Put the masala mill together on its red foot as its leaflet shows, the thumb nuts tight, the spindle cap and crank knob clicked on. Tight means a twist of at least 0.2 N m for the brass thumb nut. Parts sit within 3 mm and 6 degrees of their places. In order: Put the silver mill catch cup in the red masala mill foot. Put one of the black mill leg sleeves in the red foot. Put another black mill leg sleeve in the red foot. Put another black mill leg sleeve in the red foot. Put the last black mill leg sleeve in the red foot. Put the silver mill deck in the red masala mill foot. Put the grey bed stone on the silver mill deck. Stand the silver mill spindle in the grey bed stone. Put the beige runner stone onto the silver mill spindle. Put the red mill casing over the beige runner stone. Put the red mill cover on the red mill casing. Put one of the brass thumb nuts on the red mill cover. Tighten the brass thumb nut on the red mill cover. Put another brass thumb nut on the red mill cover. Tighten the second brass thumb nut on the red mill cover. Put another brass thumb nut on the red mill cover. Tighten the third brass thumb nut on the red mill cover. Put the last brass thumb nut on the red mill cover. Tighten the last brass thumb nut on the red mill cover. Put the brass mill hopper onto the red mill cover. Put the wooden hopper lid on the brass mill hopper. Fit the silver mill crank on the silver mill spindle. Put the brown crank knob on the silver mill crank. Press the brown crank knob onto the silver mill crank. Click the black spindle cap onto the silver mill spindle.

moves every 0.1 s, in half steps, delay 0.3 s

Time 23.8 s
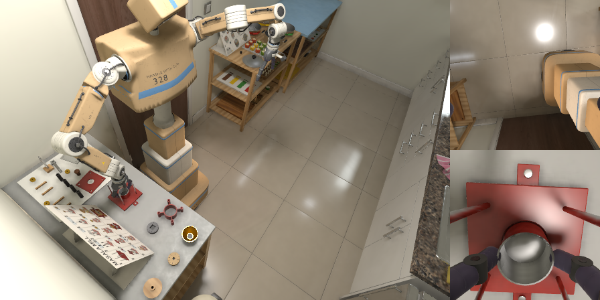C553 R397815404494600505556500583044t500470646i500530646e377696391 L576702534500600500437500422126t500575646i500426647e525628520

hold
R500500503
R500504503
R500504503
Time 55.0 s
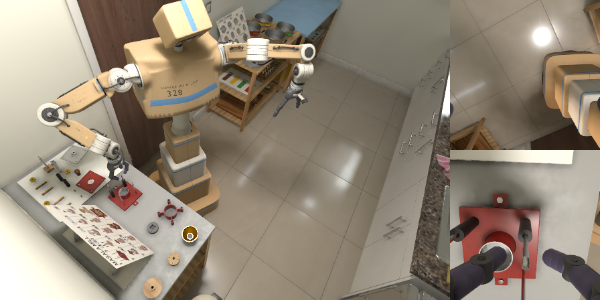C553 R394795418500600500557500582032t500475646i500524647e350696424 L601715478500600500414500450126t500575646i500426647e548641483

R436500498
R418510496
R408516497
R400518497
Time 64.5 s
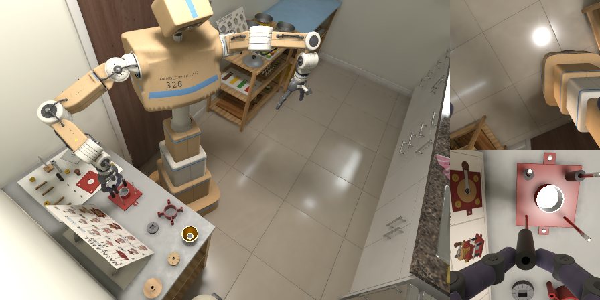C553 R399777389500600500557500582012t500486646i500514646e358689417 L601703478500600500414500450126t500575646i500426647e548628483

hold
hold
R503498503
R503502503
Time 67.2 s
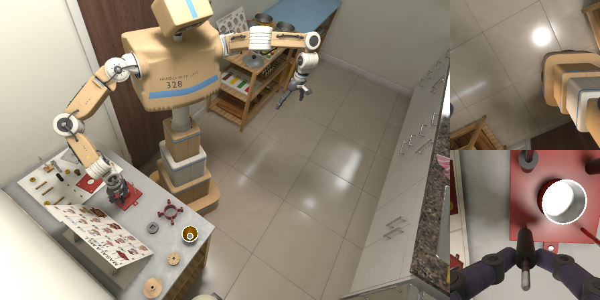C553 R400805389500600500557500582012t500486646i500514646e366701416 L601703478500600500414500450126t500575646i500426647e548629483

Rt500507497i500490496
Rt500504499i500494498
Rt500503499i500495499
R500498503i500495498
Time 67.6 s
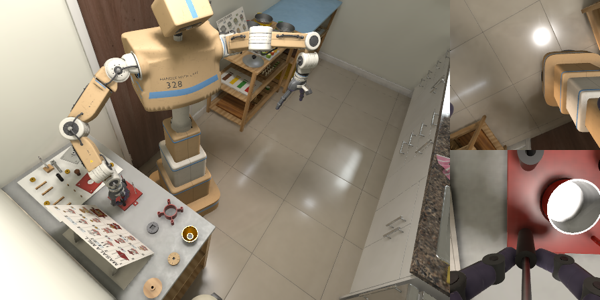C553 R400812389500600500557500582012t500486646i500514646e369706417 L601703478500600500414500450126t500575646i500426647e548629483

Ri500494498
Rt500502499i500497499
Rt500500501i500500501
Rt500498500i500502500
Rt500496500i500504500
Rt500490499i500509499
hold
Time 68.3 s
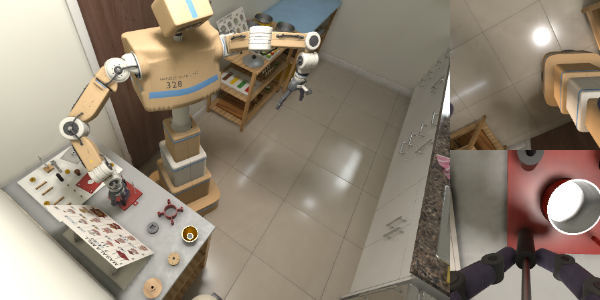C553 R400812389500600500557500582015t500485647i500516647e369706417 L601703478500600500414500450126t500575646i500426647e548629483

Rt500495500i500505500
hold
hold
hold
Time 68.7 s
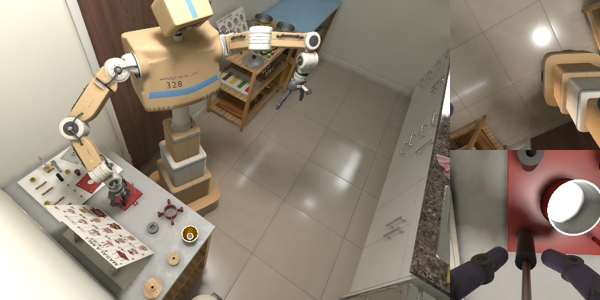C553 R400812389500600500557500582031t500476646i500524646e369706417 L601703478500600500414500450126t500575646i500426647e548629483

R500472503
R500446503
R501426504
R500416506
R491422506
R479436507
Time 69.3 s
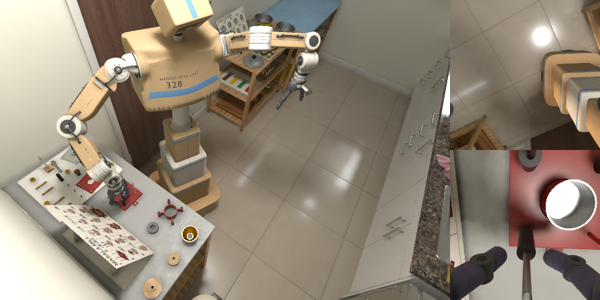C553 R400806389500600499557501582033t500475646i500524647e366703417 L601703478500600500414500450126t500575646i500426647e548629483

R459458512
R439474518
R422484523
R412492524
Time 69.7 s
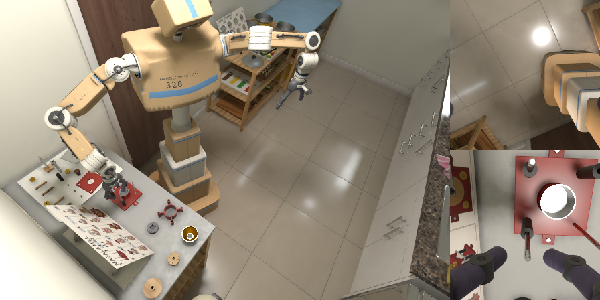C553 R398791390500600499557501582033t500475646i500524647e360694417 L601703478500600500414500450126t500575646i500426647e548629483

R421504522
R438516519
R449540516
R459558512
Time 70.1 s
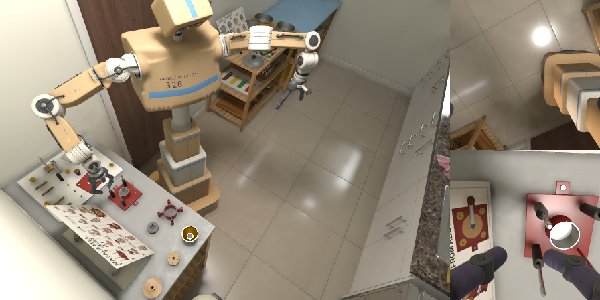C553 R381787394500600500557500582033t500475646i500524647e350684423 L601703478500600500414500450126t500575646i500426647e548629483

R467556509
R479542510
R491522506
hold
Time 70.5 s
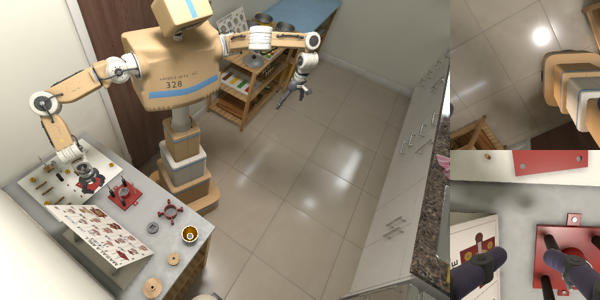C553 R369796396500600500557500582033t500475646i500524647e348684425 L601703478500600500414500450126t500575646i500426647e549629483

hold
hold
R500496503 B499500500
B493496500
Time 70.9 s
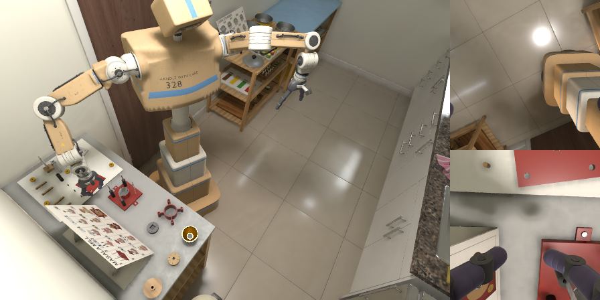C553 R366803397500600500557500582033t500475646i500524647e349688426 L601703478500600500414500450126t500575646i500426647e549629483

B481490500
B469485500
B460481500
B458480500
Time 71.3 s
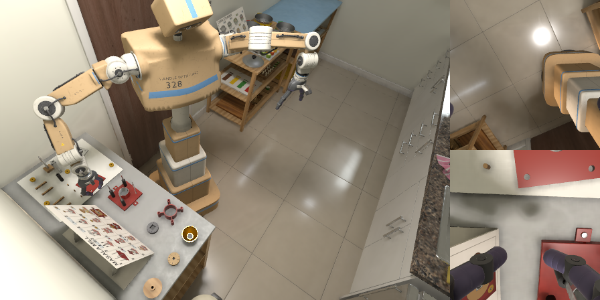C553 R366802398500600500557500582033t500475646i500524647e348688426 L601703478500600500414500450126t500575646i500426647e547629484

B460481501
B468484501
B478489500
hold
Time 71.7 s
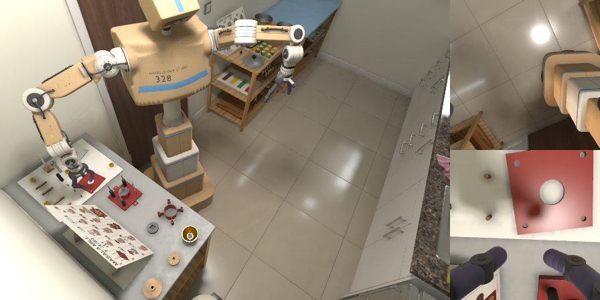C553 R350802408500600500557500582033t500475646i500524647e333687436 L585702489500600500414500449126t500575646i500426647e532628494

hold
hold
hold
hold
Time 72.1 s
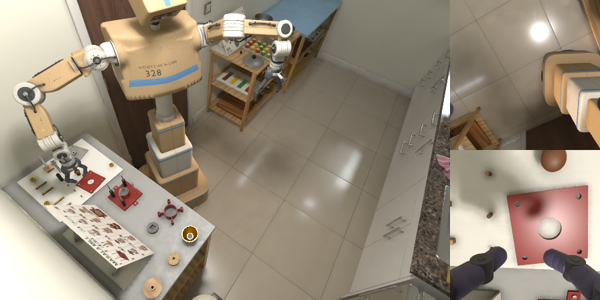C553 R341803414500600500557500582033t500475646i500524647e325688442 L576702495500600500414500449126t500575646i500426647e525629500

hold
hold
hold
hold
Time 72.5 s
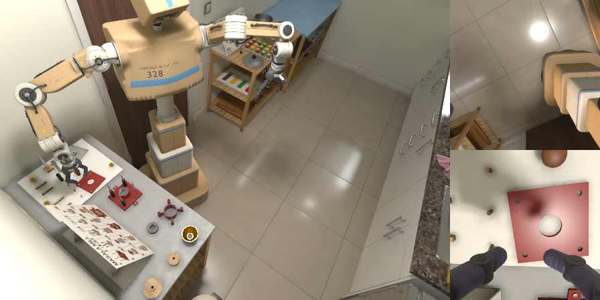C553 R342803413500600500557500582033t500475646i500524647e325688442 L577703494500600500414500449126t500575646i500426647e524629500

hold
R476498510
R447498518
R423496522
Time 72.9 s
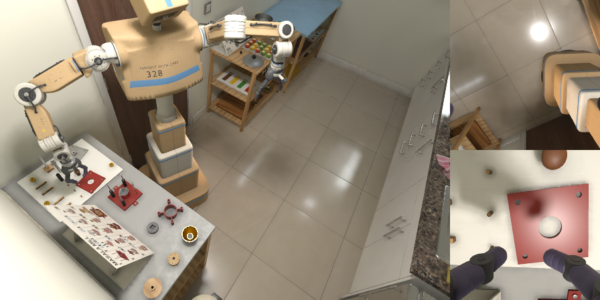C553 R342803413500600500557500582033t500475646i500524647e325688442 L577703494500600500414500449126t500575646i500426647e524629500

R408496526
R401498527
R405498526
R421498522
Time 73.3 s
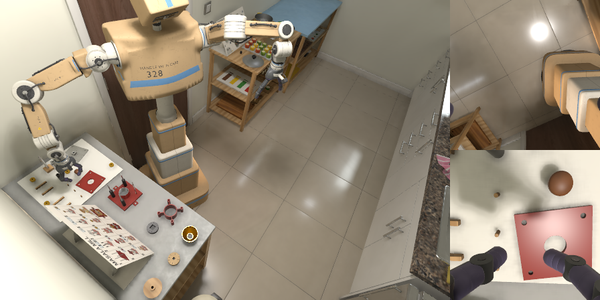C553 R332803416500600500557500582033t500475646i500524647e323685444 L576703495500600500414500449126t500575646i500426647e524629500

R442498518
R470498512
hold
R500496503
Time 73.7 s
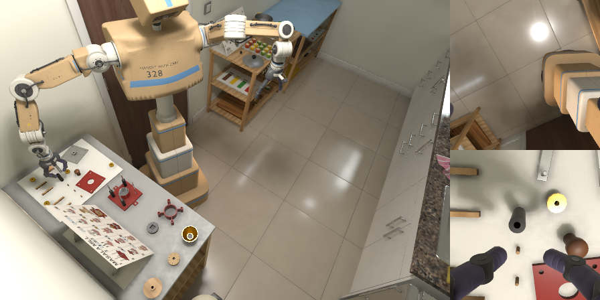C553 R312803421500600500557500582033t500475646i500524647e321682446 L577703495500600500414500449126t500575646i500426647e524629500

hold
R501498501
R501510501
R501522501
R501534501
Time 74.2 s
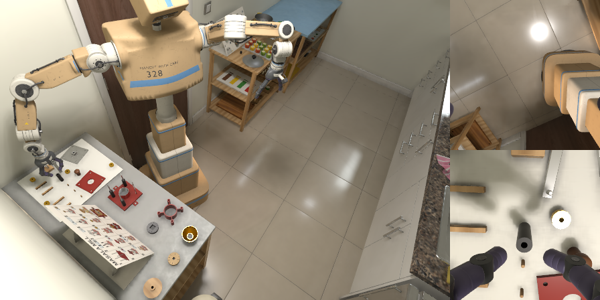C553 R308803422500600500557500582033t500475646i500524647e320683447 L577703495500600500414500449126t500575646i500426647e524629500

R501540504
R501526504
hold
hold
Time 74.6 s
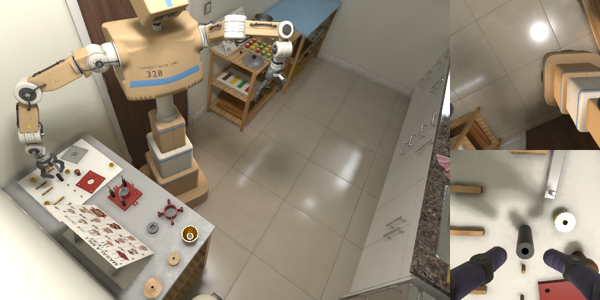C553 R308808422500600500557500582033t500475646i500524647e322688447 L577703495500600500414500449126t500575646i500426647e524629500

hold
hold
hold
R500496503
hold
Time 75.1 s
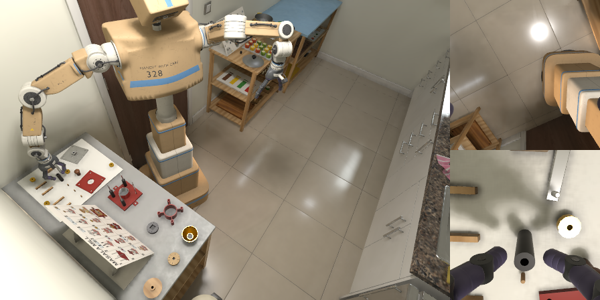C553 R308812422500600500557500582033t500475646i500524647e323692447 L577703495500600500414500449126t500575646i500426647e524629500

hold
Rt500505500i500495500
hold
Rt500505500i500495500
Rt500505500i500495500
Rt500505500i500495500
Rt500505500i500495500
Rt500505500i500495500
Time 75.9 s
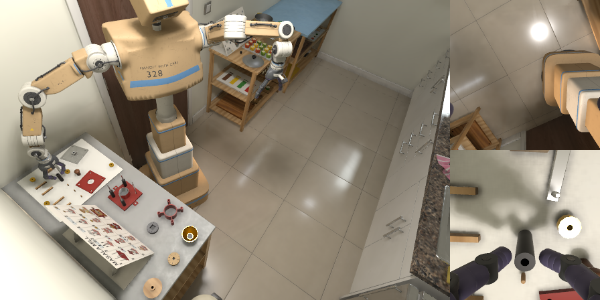C553 R308812422500600500557500582023t500480646i500520647e323692447 L577703495500600500414500449126t500575646i500426647e524629500

Rt500502499i500496499
Rt500505497i500491496
Rt500508496i500486494
Rt500509496
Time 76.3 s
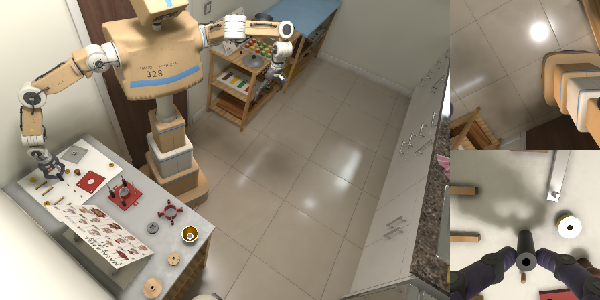C553 R308812422500600500557500582015t500485647i500516647e323692447 L577703495500600500414500449126t500575646i500426647e524629500

hold
Rt500509497
hold
Rt500506498i500491497
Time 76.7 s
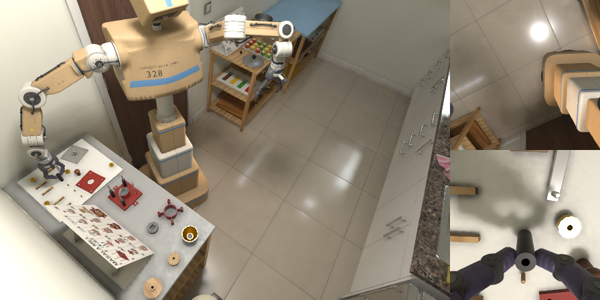C553 R308812422500600500557500582013t500485646i500515646e323692447 L577703495500600500414500449126t500575646i500426647e524629500

R500486503t500504499i500495498
R500468503
R508456503
R521456502500498500500
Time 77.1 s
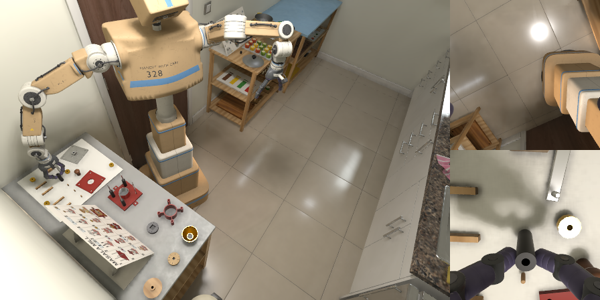C553 R308812422500600500557500582013t500485646i500515646e323692447 L577703495500600500414500449126t500575646i500426647e524629500

R544460496500496500500i500493498
R569466491501496499500t500505498
R588470490501494499500
R598470489500494500500i500492497
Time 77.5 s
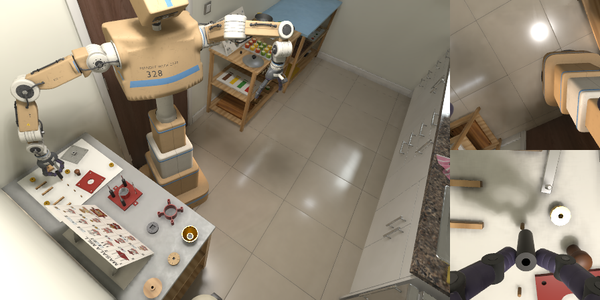C553 R311803421499600500556501583014t500485646i500516646e321684446 L577703495500600500414500449126t500575646i500426647e524629500

R596470490500494500500t500506498i500490497
R598470489501492499500t500507497i500489496
R601470489501492499500t500508497i500488495
R601470489500492500500t500509497i500487495
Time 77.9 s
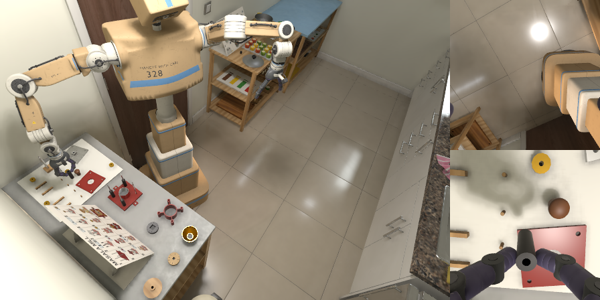C553 R330797418499600499553501585014t500485646i500516647e320678445 L577703494500600500414500449126t500575646i500426647e524629500

R596472490500492500500
R599472490500492500500
R601472489500492500500
R601470489503492500500
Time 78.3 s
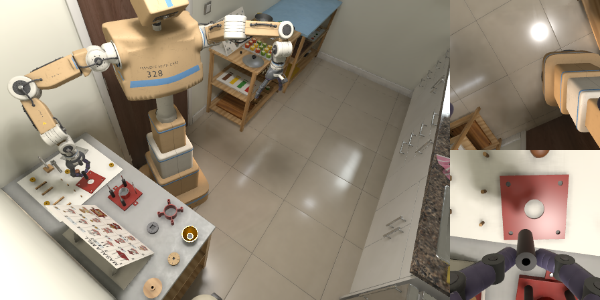C553 R352791415500600499547501588013t500486646i500515646e323681442 L577703495500600500414500449126t500575646i500426647e524629500

R598472489503492500500e560542458
R598472489500492500500e567526451
R598470489500492500500e577514447
R602470490500492500500t500506498i500491497e586500445
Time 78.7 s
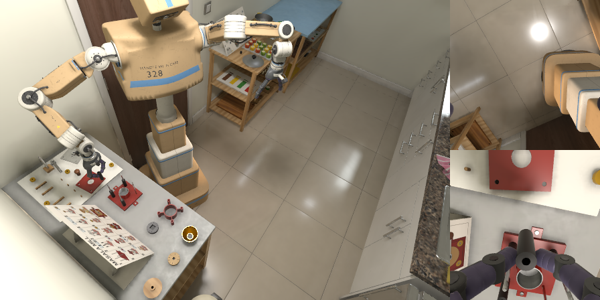C553 R374785412500600500542500591013t500486646i500515646e331690436 L577703495500600500414500449126t500575646i500426647e524629500

R596472490500494500500t500503498i500495498e586488447
R591472490500496500500e585482453
R579478493501496501500e580480461
R559490495500496503500e564484474
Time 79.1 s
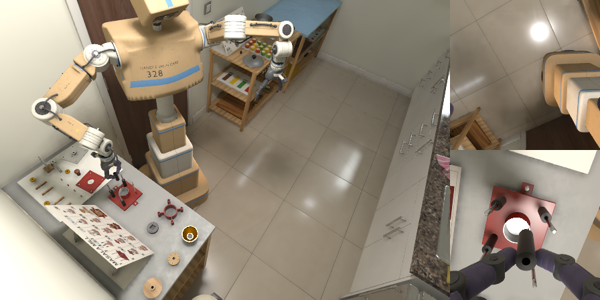C553 R396780409500600500536500593013t500486646i500515646e346693426 L577703494500600500414500449126t500575646i500426647e524628500

R537500498e544490485
R514504500e518492493
Re506496497
R497500503499500499500
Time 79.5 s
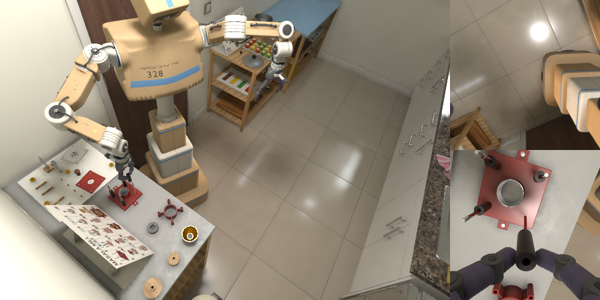C553 R411777407499600500534500594014t500485646i500516646e362690418 L577703495500600500414500449126t500575646i500426647e524629500

hold
R500496503
hold
R500498503
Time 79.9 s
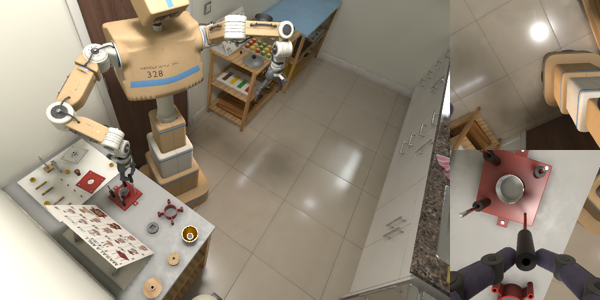C553 R412778407500600500534500594014t500485646i500516646e364689417 L577703495500600500414500449126t500575646i500426647e524629500

R500502503e509496497
R500506503e510494496
R501506501e513496496
R500508503e507500499
R500508503
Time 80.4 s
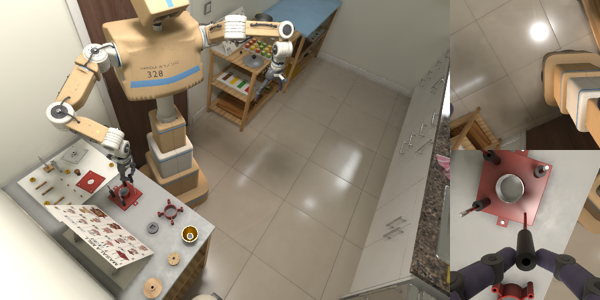C553 R412778407500600500534500594014t500485646i500516646e364688417 L577703495500600500414500449126t500575646i500426647e524629500

R499506504
hold
hold
hold
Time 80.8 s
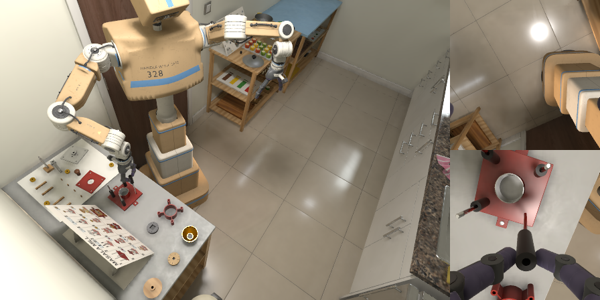C553 R412781407500600500534500594014t500485646i500516646e365688416 L577703495500600500414500449126t500575646i500426647e524628500

R500518503
R500538503
R499550501i500493498
R499558501t500505498i500492497
